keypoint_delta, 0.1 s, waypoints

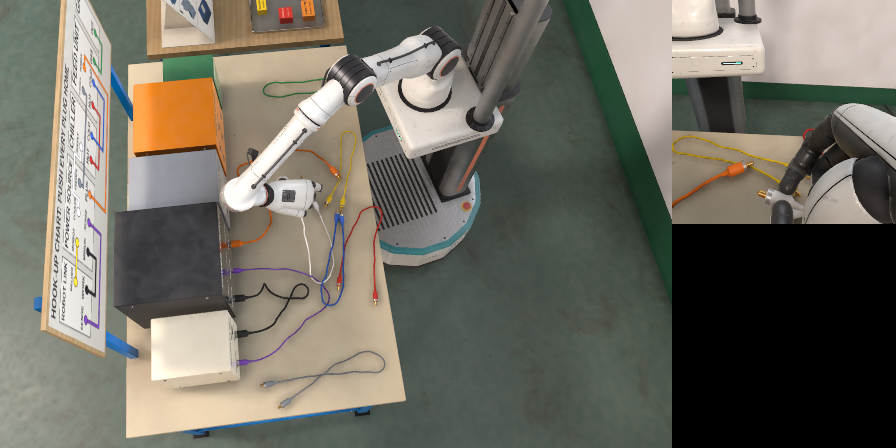R -66 1569 764, 7 85 52, 99 0 -13, 0, tips 24 51 155, 26 80 157, 9 64 89, -15 61 80, -31 59 72. Base. Camera 1683, 2 93 38, 100 -3 0

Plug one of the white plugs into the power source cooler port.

R479497512534500496531500486t503520490i504482489m500500500r500500500l501499501 B500499500
